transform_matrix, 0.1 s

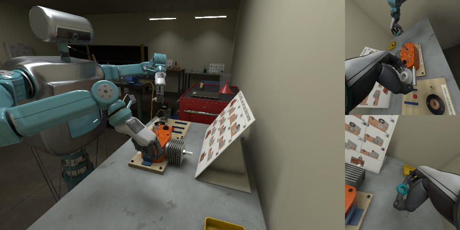R 603 -215 133, 7 21 -97, 95 -32 0, 15, tips 17 26 107, 18 66 108, 6 45 63. L 478 184 204, 0 -1 -100, -48 88 0, 49, tips 15 -13 124, 24 -80 125, 6 -75 125. Base. Camera 779 -577 430, -26 89 -37, 96 29 3
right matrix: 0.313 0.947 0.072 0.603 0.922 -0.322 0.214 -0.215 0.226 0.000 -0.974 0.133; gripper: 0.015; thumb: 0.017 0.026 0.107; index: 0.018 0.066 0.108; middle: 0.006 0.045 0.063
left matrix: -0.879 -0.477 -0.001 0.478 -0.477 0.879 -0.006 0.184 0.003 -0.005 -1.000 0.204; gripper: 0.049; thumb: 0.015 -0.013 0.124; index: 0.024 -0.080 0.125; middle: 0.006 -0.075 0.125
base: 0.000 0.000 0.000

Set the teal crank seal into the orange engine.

right matrix: 0.232 0.971 0.053 0.588 0.946 -0.238 0.219 -0.171 0.226 0.000 -0.974 0.154; gripper: 0.000; thumb: 0.018 0.032 0.104; index: 0.019 0.057 0.104
left gripper: 0.035; thumb: 0.015 -0.024 0.123; index: 0.023 -0.075 0.125; middle: 0.007 -0.070 0.124
